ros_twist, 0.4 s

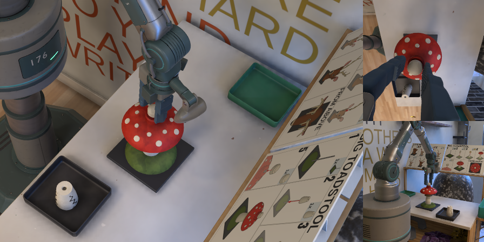R 573 7 215, -1 0 -100, 98 -21 -1, 42. Camera 997 -574 1317, -29 46 -84, 77 63 8

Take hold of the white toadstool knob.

twist: {linear: {x: -0.014, y: 0.039, z: -0.001}, angular: {x: 0.01, y: -0.01, z: 2.25}}
gripper: {position: 0.042}
